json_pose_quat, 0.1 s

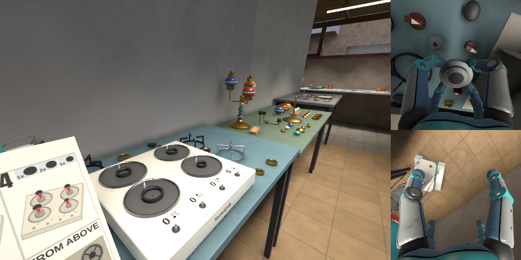R 304 -368 347, 1 1 -100, -49 -87 -1, 126, tips 0 -73 123, 72 0 123, 0 72 123, -72 0 123. L 384 480 104, 0 0 -100, 46 -89 0, 50, tips 0 32 122, 32 0 122, 0 -32 122, -32 0 122. Base. Head 10 19. Camera 168 17 372, 93 17 -32, 18 -98 0
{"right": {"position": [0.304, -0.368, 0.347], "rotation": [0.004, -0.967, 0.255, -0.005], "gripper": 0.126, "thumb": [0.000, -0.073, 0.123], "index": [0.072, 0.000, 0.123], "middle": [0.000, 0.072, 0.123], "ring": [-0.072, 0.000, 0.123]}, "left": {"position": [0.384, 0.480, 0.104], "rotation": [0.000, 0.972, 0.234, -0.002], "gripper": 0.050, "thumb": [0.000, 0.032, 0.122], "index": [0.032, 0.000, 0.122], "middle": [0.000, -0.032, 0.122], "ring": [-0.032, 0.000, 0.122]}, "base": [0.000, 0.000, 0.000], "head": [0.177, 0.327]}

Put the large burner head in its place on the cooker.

{"right": {"position": [0.303, -0.369, 0.347]}, "left": {"position": [0.430, 0.457, 0.113], "rotation": [0.000, 0.976, 0.217, -0.003], "gripper": 0.035, "thumb": [0.000, 0.000, 0.104], "index": [-0.013, 0.000, 0.092], "middle": [0.000, 0.014, 0.092], "ring": [0.013, 0.000, 0.092]}}
